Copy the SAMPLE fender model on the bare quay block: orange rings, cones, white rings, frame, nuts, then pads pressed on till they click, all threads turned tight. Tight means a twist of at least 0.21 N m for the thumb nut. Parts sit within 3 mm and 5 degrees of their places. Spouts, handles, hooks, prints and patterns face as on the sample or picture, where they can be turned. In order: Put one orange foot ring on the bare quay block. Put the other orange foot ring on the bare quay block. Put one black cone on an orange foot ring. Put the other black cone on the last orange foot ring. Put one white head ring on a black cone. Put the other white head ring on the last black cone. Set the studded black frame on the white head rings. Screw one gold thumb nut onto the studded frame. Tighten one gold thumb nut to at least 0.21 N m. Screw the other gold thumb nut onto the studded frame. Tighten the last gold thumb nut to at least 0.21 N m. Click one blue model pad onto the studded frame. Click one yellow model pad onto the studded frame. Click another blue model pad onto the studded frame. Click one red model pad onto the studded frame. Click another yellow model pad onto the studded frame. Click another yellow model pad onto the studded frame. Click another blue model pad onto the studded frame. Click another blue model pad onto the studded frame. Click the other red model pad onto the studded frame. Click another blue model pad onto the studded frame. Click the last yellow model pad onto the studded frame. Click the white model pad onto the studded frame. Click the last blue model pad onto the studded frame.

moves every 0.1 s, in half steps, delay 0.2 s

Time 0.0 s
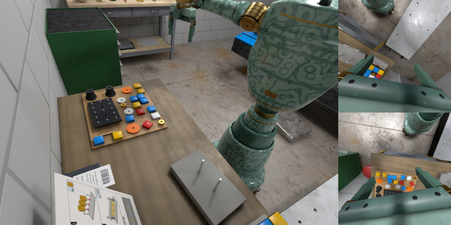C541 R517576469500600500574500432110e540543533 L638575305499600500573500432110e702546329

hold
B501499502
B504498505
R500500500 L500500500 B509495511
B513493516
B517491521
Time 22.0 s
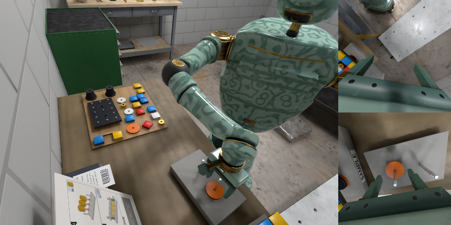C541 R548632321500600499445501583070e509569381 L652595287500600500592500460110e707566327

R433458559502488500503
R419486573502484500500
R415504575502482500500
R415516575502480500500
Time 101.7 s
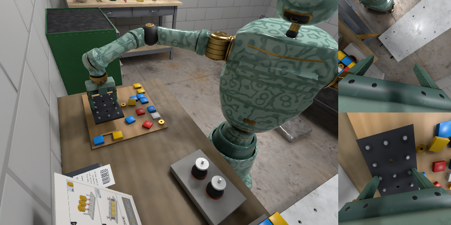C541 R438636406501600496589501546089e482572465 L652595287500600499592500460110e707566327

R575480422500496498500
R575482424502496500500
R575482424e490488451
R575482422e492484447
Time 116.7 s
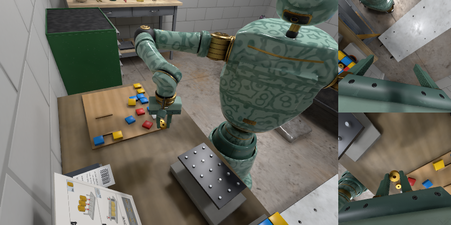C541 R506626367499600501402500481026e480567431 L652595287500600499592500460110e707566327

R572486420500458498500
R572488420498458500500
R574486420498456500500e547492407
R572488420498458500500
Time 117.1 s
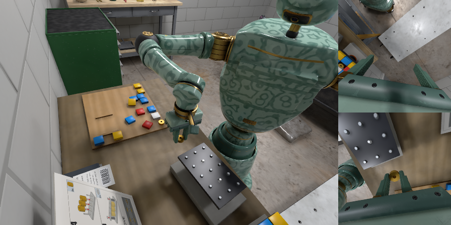C541 R523623348500600501415500447026e486566409 L652595287500600499592500460110e707566327

R569490421498464500500
R562498429498474500500
R553506440498484500500
R533512459
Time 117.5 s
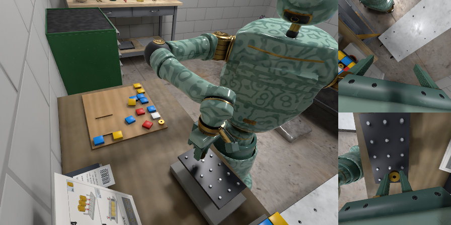C541 R538622331500600501432500427026e499566390 L652595287500600499592500460110e707566327

R516516480
R505512493
R500504498
hold
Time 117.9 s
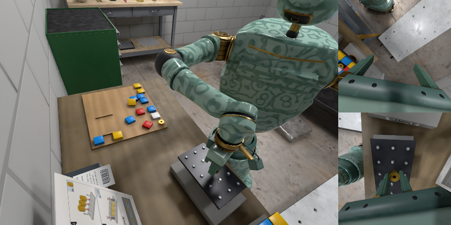C541 R543625325500600500434500425026e504568385 L652595287500600499592500460110e707566327

R498498502500500500500
hold
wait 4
R500498502
hold
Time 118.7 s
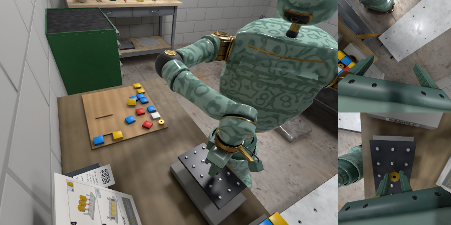C541 R543625325500600500434500425026e504568385 L652595287500600500592500460110e707566327

hold
R511500493
R522500486
R524504483
R522510484
R513514491
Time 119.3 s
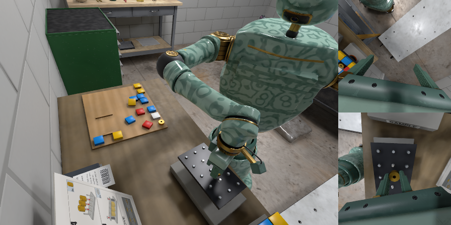C541 R546625323500600500434500425026e507568382 L652595287500600500592500460110e707566327

R504514498
R502514500
R500512502
R500508502
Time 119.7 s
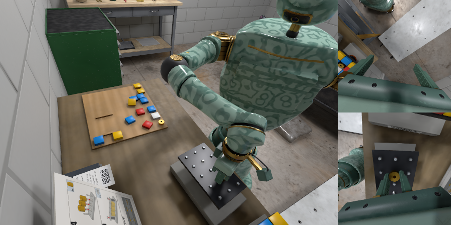C541 R548628321500600500434500425026e509571381 L652595287500600500592500460110e707566327

hold
hold
R502500502500546500500
R502500502500592500500e502470498
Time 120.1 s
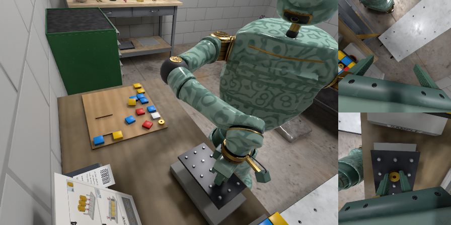C541 R548630321500600500434500425026e509571381 L652595287500600500592500460110e707566327

R502500502500610500500
R502500502500612500500
R502500502500612500500
R502500502500612500500e511468495
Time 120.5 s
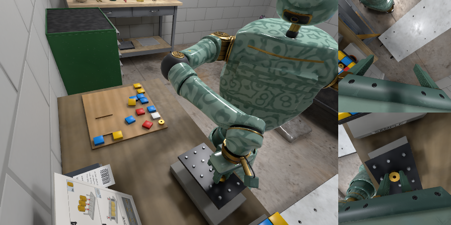C541 R548630321500600500402500479026e509565381 L652595287500600500592500460110e707566327

R502500502500610500500
R502500500500610500500
R502500500500612500500e515468496
R502500500500612500500
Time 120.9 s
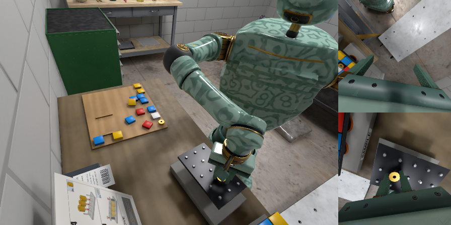C541 R548630321500600500424500565026e511559380 L652595287500600500592500460110e707566327

R502500500500612500500
R502500500500612500500e521466494
R500500500500610500500
R500500500500604500500e512482497
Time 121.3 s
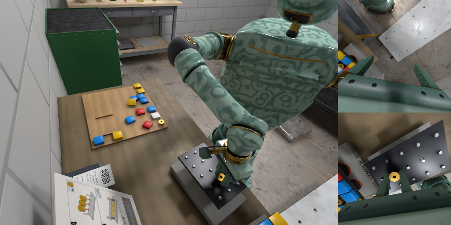C541 R548630321500600500487500599026e514552380 L652595287500600500592500460110e707566327

R500500502500566500500
R500500502500524500500
hold
hold
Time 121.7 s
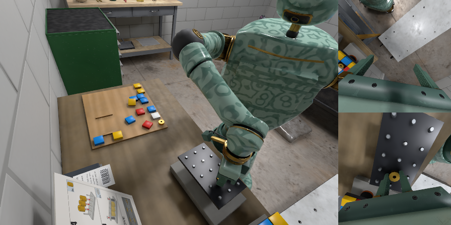C541 R548630320500600500546500589026e516549379 L652595287500600500592500460110e707566327

R500500502500540500500e498504500
R500500500500582500500e500504498
R500500500500600500500e500502500
R500500500500602500500e498502502
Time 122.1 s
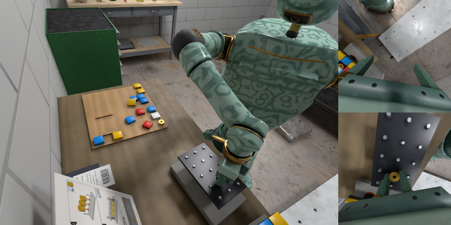C541 R548630320500600500563500578026e516549379 L652595287500600500592500460110e707566327

R500500502500602500500e500500500
R500500502500602500500e500500500
R500500502500602500500e500500500
R500500502500600500500e498504500
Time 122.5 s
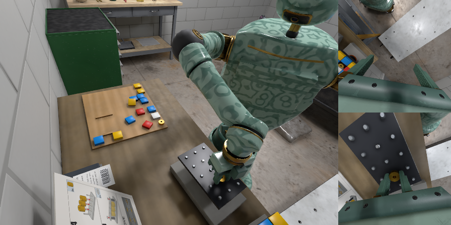C541 R548630320500600500600500504026e516549380 L652595287500600500592500460110e707566327

R500500502500600500500e496504502
R500500502500602500500e498498504
R500500502500602500500e502496500
R500500502500600500500e500500500
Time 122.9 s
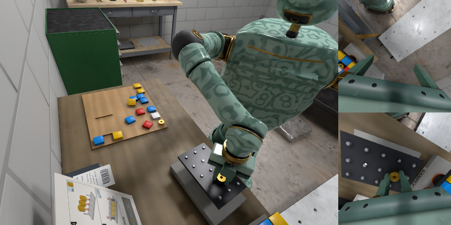C541 R548630320500600500576500435026e516549380 L652595287500600500592500460110e707566327

R500500502500600500500e498500502
R500500504500602500500e502492502
R500500504500602500500
R500500502500594500500
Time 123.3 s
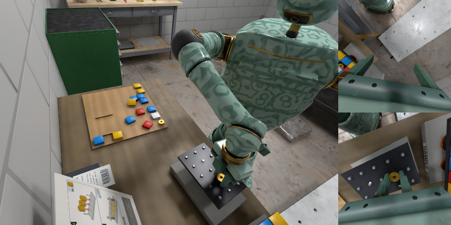C541 R548630321500600500511500401026e516548380 L652595287500600500592500460110e707566327

R500500502500560500500
hold
hold
hold
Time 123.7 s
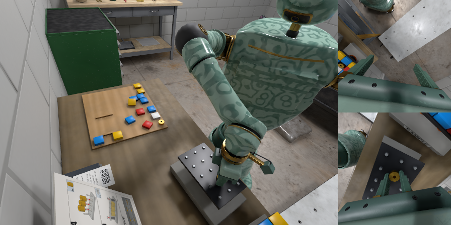C541 R548630321500600500466500406026e518545380 L652595287500600500592500460110e707566327

R500500500500454500513
R500500500500408500500
R500500500500390500500
R500498500500390500500
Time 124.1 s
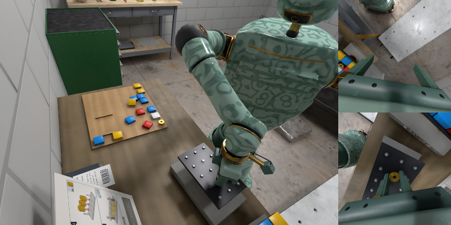C541 R548630321500600500488500401039e516548380 L652595287500600500592500460110e707566327

R502498500500390500500
R502500498500390500500
R500500500500390500500
R500500500500388500500
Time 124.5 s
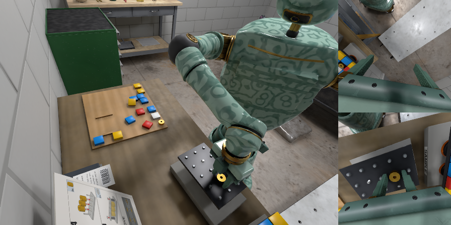C541 R548630321500600500565500424039e513556380 L652595287500600500592500460110e707566327

R502498500500390500500
R504500500500390500500e494524501
R502500502498390500500
R502498502500390500500
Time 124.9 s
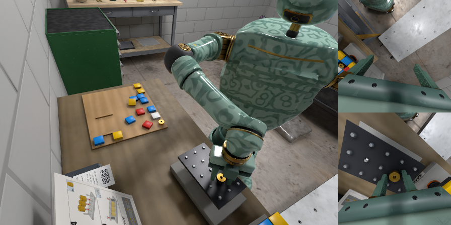C541 R548630320500600500600500495039e511562380 L652595287500600500592500460110e707566327

R502498502500390500500
R502500502500388500500
R502500502500388500500
R502500502500390500500
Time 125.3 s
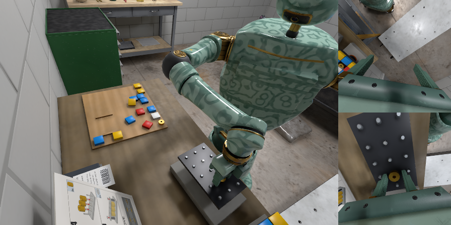C541 R548630321500600500563500577039e509569380 L652595287500600500592500460110e707566327

R500500502500390500500
R500500504500390500500
R500500504498390500500
R500498502498390500500
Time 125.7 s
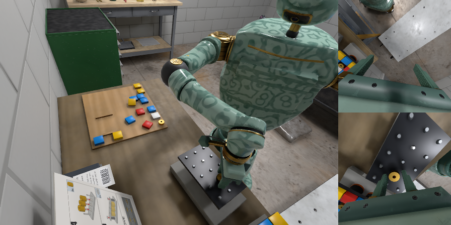C541 R548630321500600500487500599039e509575381 L652595287500600500592500460110e707566327

R500498502500390500500
R500500502500390500500
R500500502500388500500
R500500502498390500500
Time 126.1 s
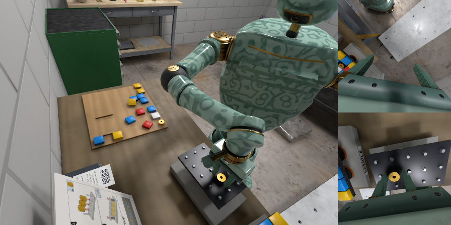C541 R548630321500600500425500566039e510581381 L652595287500600500592500460110e707566327

R498500502498390500500
R498500502500390500500
R500498500500390500500
R500498500498396500500
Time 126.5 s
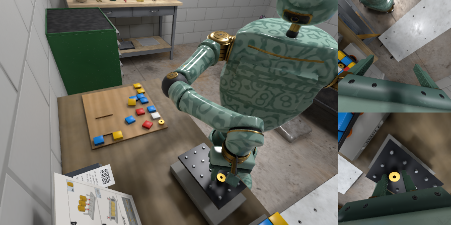C541 R548630321500600500402500480039e511587381 L652595287500600500592500460110e707566327

R500500500498434500500
R500500502500484500461
R500500502500544500500
R502498502500588500500
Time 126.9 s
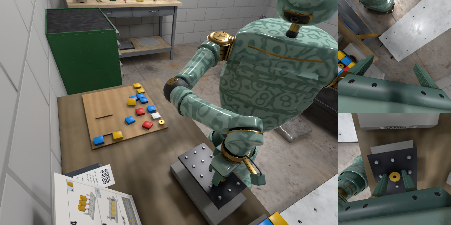C541 R548630321500600500423500436039e512591381 L652595287500600500592500460110e707566327

R502498502502608500500
R502498502502612500500
R502498502500612500500
R502498500500612500500
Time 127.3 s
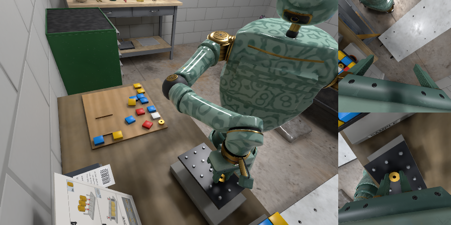C541 R548630321500600500400500504025e510585381 L652595287500600500592500460110e707566327

R502498500502612500500
R502498500502612500500
R502498500500612500500
R500498500500612500500
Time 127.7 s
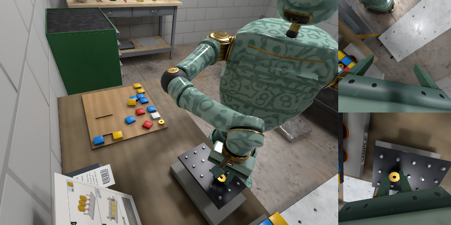C541 R548630321500600500435500576025e509578381 L652595287500600500592500460110e707566327

R500498500502612500500
R500498500500612500500
R500498500500610500500
R500498500502610500500
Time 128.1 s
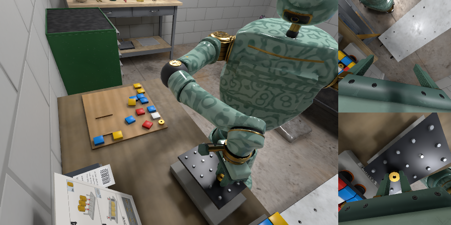C541 R549630321500600499513501599025e509572381 L652595287500600500592500460110e707566327

R500498500500612500500
R500498502500612500500
R500498502500610500500
R500498502500610500500
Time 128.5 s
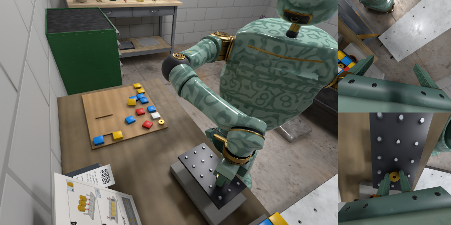C541 R548630320500600500575501566025e510566380 L652595287500600500592500460110e707566327

R500498502500612500500
R500498502500612500500
R500498502500612500500
R500498504500612500500
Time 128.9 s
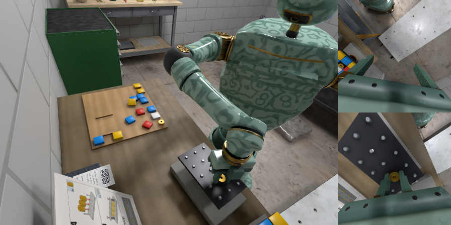C541 R548630320500600500598500479025e511559380 L652595287500600500592500460110e707566327

R500498504500612500500
R500498504500612500500
R500498504500610500500
R500500504500610500500
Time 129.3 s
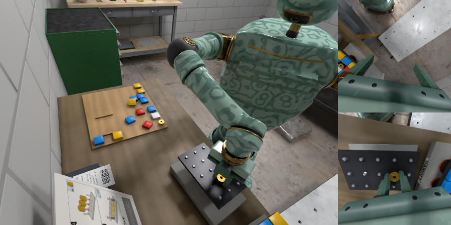C541 R548630320500600500550500414025e514553380 L652595287500600500592500460110e707566327

R502500504500610500500
R502500502500604500500
R502500502500566500500
R500498502500524500500
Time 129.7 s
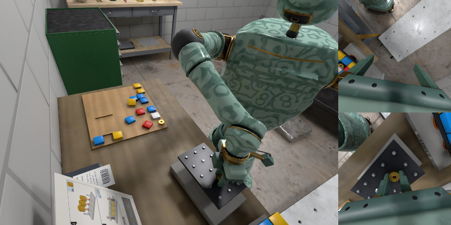C541 R548630321500600500482500402025e517547380 L652595287500600499592500460110e707566327

hold
hold
R500498500500454500514
R500498500500410500500
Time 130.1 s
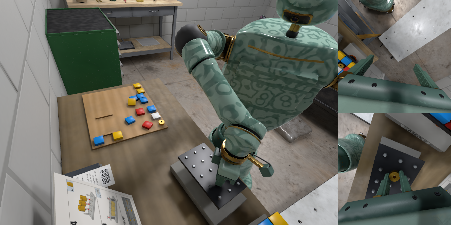C541 R548630321500600500463500407025e518546380 L652595287500600500592500460110e707566327

R500500500500392500500
R500500500500392500500e484528502
R502500498500392500500
R502498500500392500500
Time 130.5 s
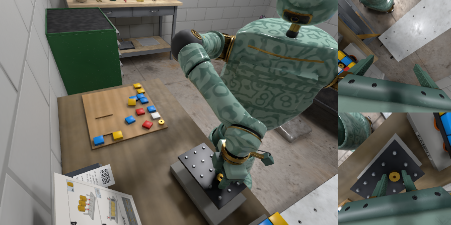C541 R548630321500600500534500406039e514552380 L652595287500600500592500460110e707566327

R502498500500392500500
R502500500500392500500
R502500500500392500500
R502500500500392500500
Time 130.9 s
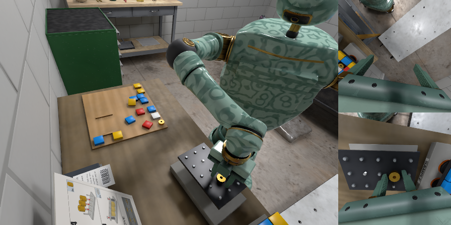C541 R548630320500600500591500459039e511559380 L652595287500600499592500460110e707566327

R502498502500392500500
R502500502500392500500e496522502
R502500502500392500500
R500500502500392500500
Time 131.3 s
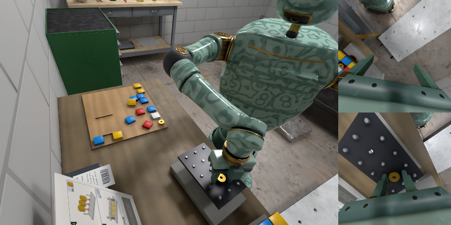C541 R548630320500600500596500528039e510565380 L652595287500600500592500460110e707566327

R500500502500392500500
R500500502500392500500
R502498502500392500500
R502498504500392500500
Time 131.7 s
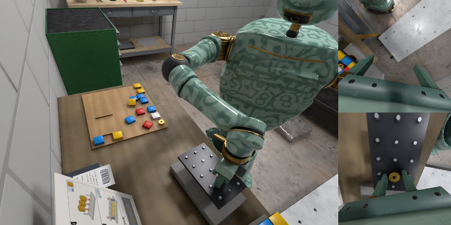C541 R548630321500600500546500589039e509571380 L652595287500600500592500460110e707566327

R502498504498392500500
R500500502498392500500
R500500502500392500500
R500500502500392500500
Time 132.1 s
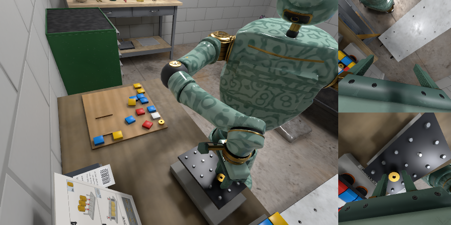C541 R548630321500600500459500591039e509577381 L652595287500600500592500460110e707566327

R500500502500392500500
R500500502498392500500
R498500502498392500500
R498498502500398500500
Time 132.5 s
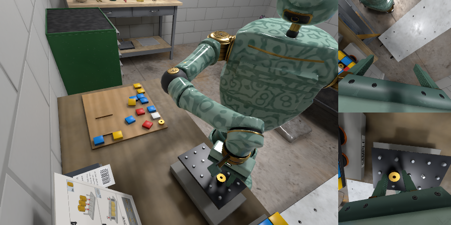C541 R548630321500600500410500543039e510583381 L652595287500600500592500460110e707566327

R500498500500436500500
R502500500500484500461
R502500502500542500500
R502498502500586500500
